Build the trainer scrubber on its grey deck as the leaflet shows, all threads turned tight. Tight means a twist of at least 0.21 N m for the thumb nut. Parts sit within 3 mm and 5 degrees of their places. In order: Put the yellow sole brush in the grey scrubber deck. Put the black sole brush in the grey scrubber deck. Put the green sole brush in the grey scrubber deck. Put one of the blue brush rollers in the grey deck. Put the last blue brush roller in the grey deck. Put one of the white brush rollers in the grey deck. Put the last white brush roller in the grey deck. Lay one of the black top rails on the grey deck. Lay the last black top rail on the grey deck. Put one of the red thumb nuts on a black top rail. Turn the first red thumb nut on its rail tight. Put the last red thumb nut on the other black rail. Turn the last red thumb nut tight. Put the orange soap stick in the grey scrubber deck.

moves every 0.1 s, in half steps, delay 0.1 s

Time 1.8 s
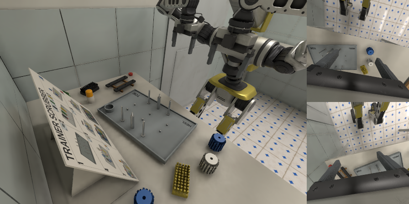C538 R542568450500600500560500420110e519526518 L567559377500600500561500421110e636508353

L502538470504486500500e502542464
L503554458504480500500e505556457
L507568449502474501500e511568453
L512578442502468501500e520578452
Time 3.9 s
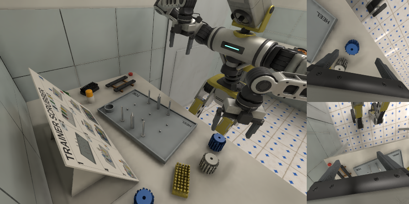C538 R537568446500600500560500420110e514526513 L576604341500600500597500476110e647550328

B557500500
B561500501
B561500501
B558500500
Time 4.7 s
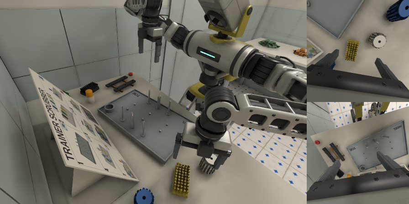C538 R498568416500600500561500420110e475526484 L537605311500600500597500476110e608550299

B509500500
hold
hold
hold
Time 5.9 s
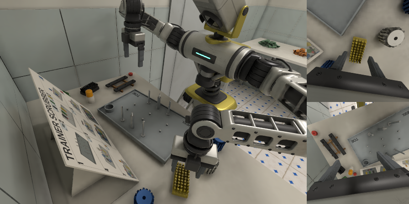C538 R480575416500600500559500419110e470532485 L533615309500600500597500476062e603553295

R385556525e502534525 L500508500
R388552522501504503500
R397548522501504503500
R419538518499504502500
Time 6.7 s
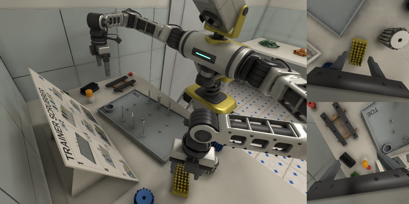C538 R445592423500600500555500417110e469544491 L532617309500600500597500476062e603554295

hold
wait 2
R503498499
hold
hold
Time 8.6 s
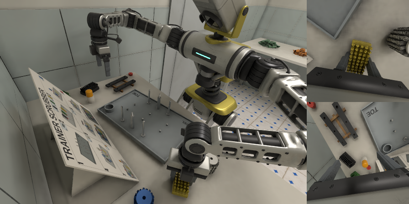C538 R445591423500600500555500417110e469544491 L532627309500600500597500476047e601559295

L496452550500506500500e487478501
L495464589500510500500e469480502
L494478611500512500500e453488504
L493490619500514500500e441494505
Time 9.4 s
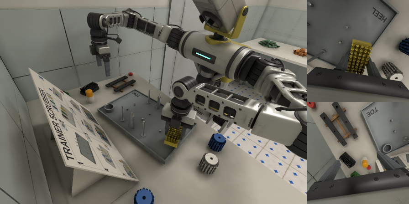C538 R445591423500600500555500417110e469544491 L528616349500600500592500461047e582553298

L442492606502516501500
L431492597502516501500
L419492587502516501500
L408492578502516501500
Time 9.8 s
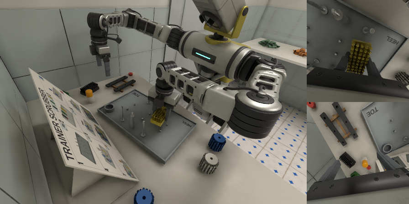C538 R445591423500600500555500417110e469544491 L514615372500600500586500450047e557553310

L402494571500514500500
L398494565499514502500
L401498560501514503500
L413506552501512503500
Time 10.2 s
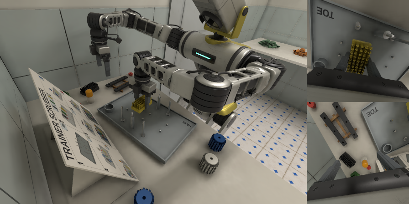C538 R445591423500600500555500417110e469544491 L492613388501600500580499440047e539554330

L442520534499508502500
L470532513499504502500
L489524500
L496508498
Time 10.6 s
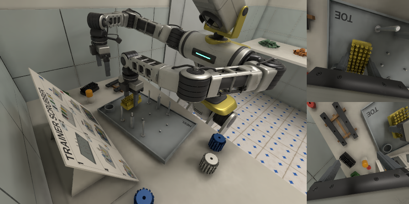C538 R445591423500600500555500417110e469544491 L482618394500600500577500436047e532557343

hold
R500500500
hold
L501504498500502500500
L501508498
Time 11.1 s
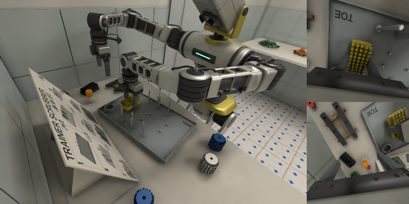C538 R445591423500600500555500416110e469544491 L482619394500600500577500436047e532557343

L501512498
L500516500
L500518500
L500518500
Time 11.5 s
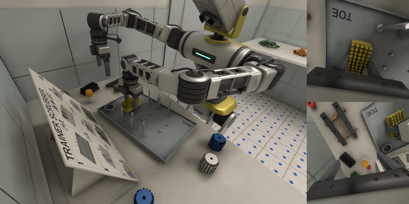C538 R445591423500600500555500416110e469544491 L482622394500600500577500436047e532559343

L500512500
hold
L500502500
hold
L500502500500500500515
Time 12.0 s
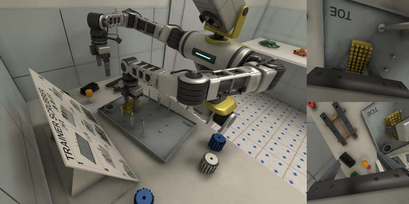C538 R445591423500600500555500417110e469544491 L482624394500600500577500436047e532560343

hold
hold
hold
R498500499500504500460 L500496500
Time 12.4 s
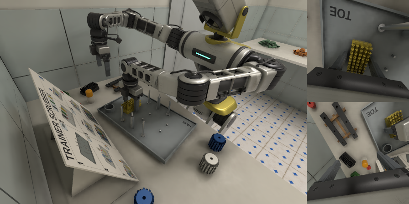C538 R445591423500600500555500417110e469544491 L482624394500600500577500436062e532560343

R493506501500518500460 L500474500
R490512504500534500467 L501450498
R484518506500552500500e500498500 L503428493
R478524506500566500500 L507418483
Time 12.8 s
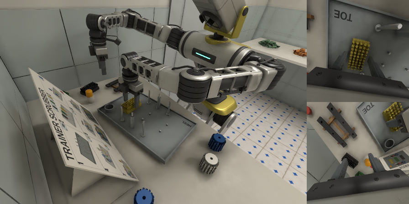C538 R443593424500600500538500408062e469544491 L482616394500600500577500436062e532557343

R474524504500574500500 L516424457
R473526506500578500500 L526440428
R473526506500580500500 L533462407
R475528507500580500500 L539480397
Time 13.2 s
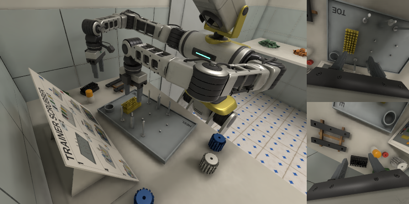C538 R437599425500600500482500402062e468545490 L486601382500600500577500436062e537548334

R473528506500580500500e498500495 L540490391
R473526508500580500500 L541494389
R473524506499578502500 L543496388
R475526507500578500500 L543496388e573496440
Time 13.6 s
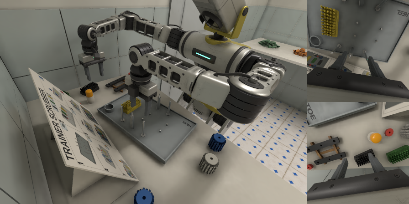C538 R432605427500600500428500430062e468546489 L496599358500600500577500436062e551548316

R475528509500580500500 L541498389
R473528508502580501500 L541496389
R473528508502580501500 L542496390
R473526506499578502500 L541496387
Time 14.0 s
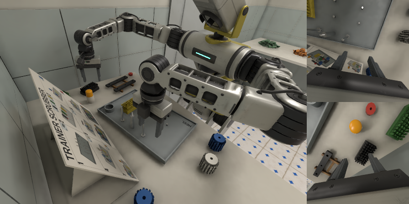C538 R426611428501600501401501484062e467548487 L505598333500600500577500436062e568548304

R476524505499572502500 L541496387
R479520504500564500500e495500487 L541498389
R483516504500552500500e496500490 L539508397
R488510503500538500500e498502495 L534518410
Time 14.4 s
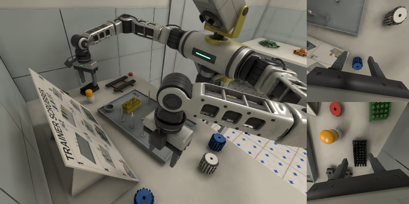C538 R421616429500600500407500536062e465549485 L515598308500600500577500436062e584550298

R495506502500520500500e499500497 L522528442
R497502501 L509536473
L503524493
L501508498
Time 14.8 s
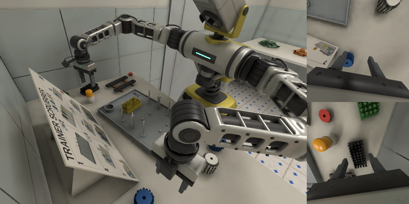C538 R419617430500600500412500548062e465549484 L519604297500600500577500436062e591552296

L500500500
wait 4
R499502502
hold
hold
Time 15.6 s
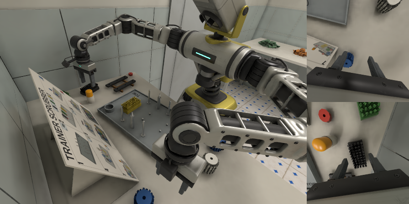C538 R419617430500600500412500548062e465549484 L519604297500600500577500436062e591553296

hold
R502522501
R502544501
R500550500
R500542500
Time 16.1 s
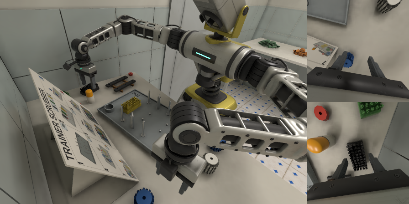C538 R420622430500600500412500548062e465551484 L519604297500600500577500436062e591553296

R502524501
R499508502499500502460
R499500502500500500460
R500500500500500500460
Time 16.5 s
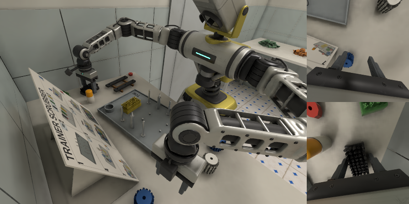C538 R420628430500600500412500548057e464553483 L519604297500600500577500436062e591553296

R500500500500500500490
R500496500500500500490
R500474500500500500490
R503446499
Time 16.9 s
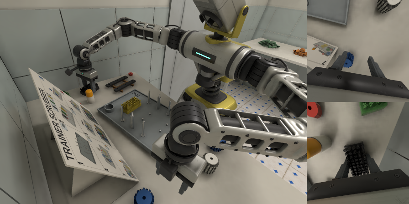C538 R420628430500600500412500548047e464553483 L519604297500600500577500436062e591553296

R513426495500502500500
R528418486
R556428476500502500500e509474515
R581448467501504498500e511474515
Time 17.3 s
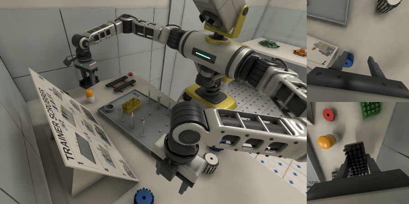C538 R423613429500600500413500548047e466548486 L519604297500600500577500436062e591553296

R598472459501504498500
R606492454501506498500
R610502451500506500500
R611506449498506499500
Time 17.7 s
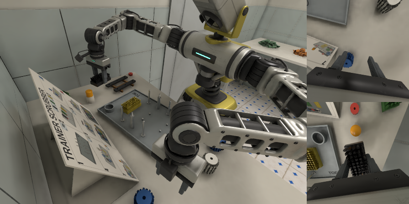C538 R443606420500600500414499552047e467545488 L519604297500600500577500436062e591553296

R610510445499506497500
R608510440501506498500e483480443
R606510434501504498500e482476425
R603510431498506499500e484482411
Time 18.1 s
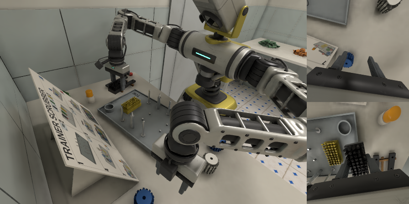C538 R467607409500600501417499555047e465542480 L519604297500600500577500436062e591553296

R599510427498506499500e488482401
R594508422499506497500e496484387
R592508417501506498500
R589510414500506500500
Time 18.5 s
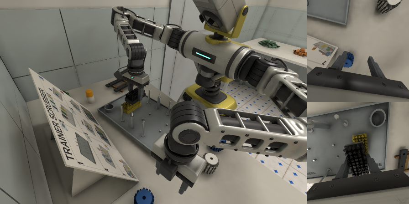C538 R489609393500600500419500559047e463538457 L519604297500600500577500436062e591553296

R585508412498506499500
R585508412498506499500
R581512417498504499500
R571520426498504499500e549508406
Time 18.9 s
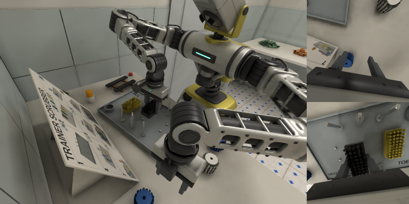C538 R509611374500600501422499562047e468538430 L519604297500600500577500436062e591553296

R545530450
R521534476
R505524493
hold
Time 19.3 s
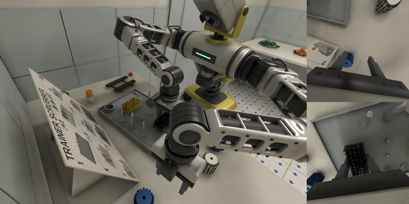C538 R520618362500600500423500564047e476541415 L519604297500600500577500436062e591553296

hold
hold
R498502499500502500500
R498506499
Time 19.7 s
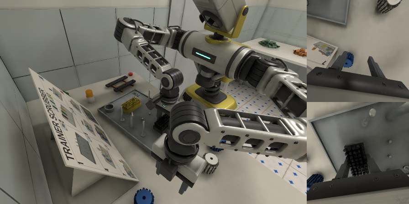C538 R520619362500600500423500564047e476541415 L519604297500600500577500436062e591553296

R500512500
R500514500
R500518500
R499520502
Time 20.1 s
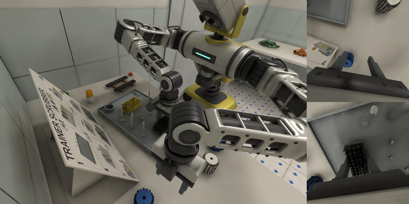C538 R520621362500600500424500564047e476543414 L519604297500600500577500436062e591553296

R499512502
hold
hold
R500502500500500500515
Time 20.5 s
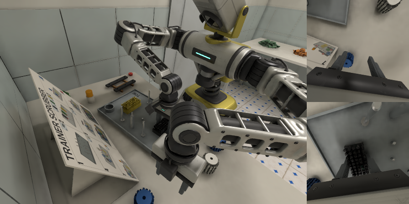C538 R520624362500600500424500564047e476544414 L519604297500600500577500436062e591553296

hold
hold
hold
R500486500
R500460500
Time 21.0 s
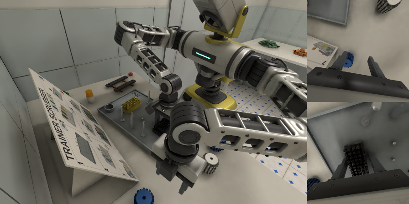C538 R520624362500600500424500564062e476544414 L519604297500600500577500436062e591553296

R491438505499502502500
R478428517499508502500
R452442536497516503540
R424470557493524506540
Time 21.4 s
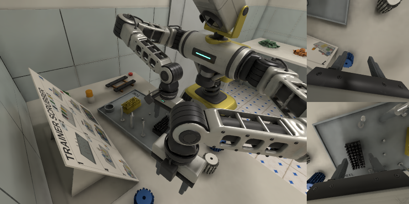C538 R518612364499600499425500566062e474538418 L519604297500600500577500436062e591553296

R408492569492530508528
R403500574494532508500
R401502573495532511500
R400502573495530511500e485498607
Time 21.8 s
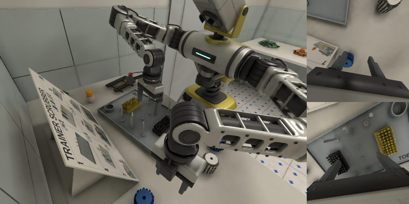C538 R499608378494600494441501581108e466534440 L519604297500600500577500436062e591553296

R397502569495532511500e494500602
R395500564495532511500e500506593
R390500555497532512500
R385500547497534512500
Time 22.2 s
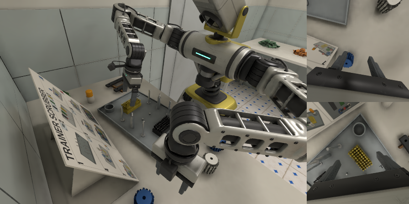C538 R476608393484598493462501593108e464535464 L519604297500600500577500436062e591553296

R381502539499534513500
R379502533499534513500
R379500525499534513500
R376500517501534513500e497502488
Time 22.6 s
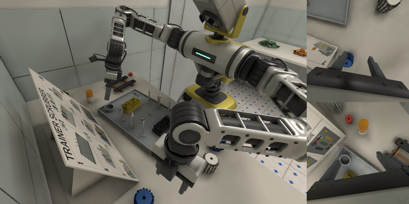C538 R449608402474597496488500599108e464539474 L519604297500600500577500436062e591553296

R375500508501532513500e494500469
R376500500501532513500e491504455
R378500496501532513500e488512441
R377500493503530512500e491514429
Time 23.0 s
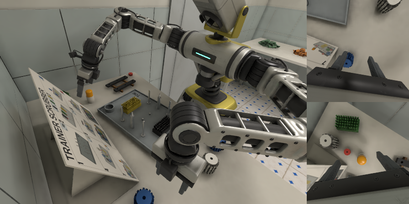C538 R422609405465594505513500599108e463540469 L519604297500600500577500436062e591553296

R383506494503528512500
R397514493502526512500
R418524493502520510500
R450534494501512507500
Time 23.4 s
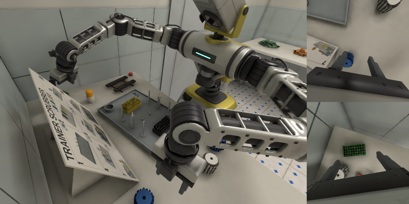C538 R396610405460590515535500594108e461545452 L519604297500600500577500436062e591553296

R479534493500506504500
R494520493
hold
R501500498
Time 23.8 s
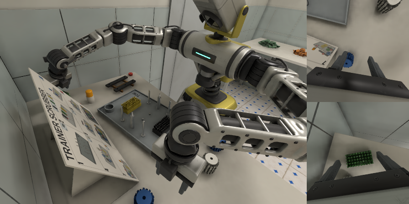C538 R389616404459589519541500591108e462551444 L519604297500600500577500436062e591553296

hold
R500508500500502500500
R501528503500506500500
R500544504500506500500
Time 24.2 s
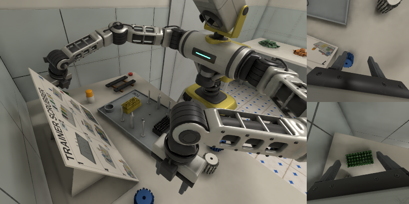C538 R389617404458589519542500591108e462552443 L519604297500600500577500436062e591553296

R499548502
R500538500
R501520498
R500506500500502500460
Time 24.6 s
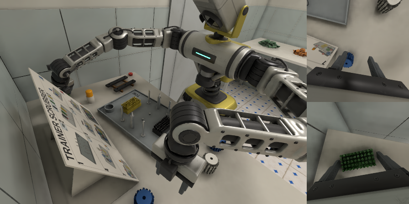C538 R389626404459589520544500590108e462557441 L519604297500600500577500436062e591553296

R500500500500500500460
R500500500498500499490
R500500500498500499490
R502490501500500500490
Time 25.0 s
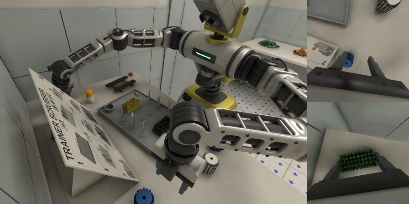C538 R389627404459589520544500590093e462558441 L519604297500600500577500436062e591553296

R504468500502498501500
R512446503502492501500 L500500500
R531442504501480503500
R546446509502470505500
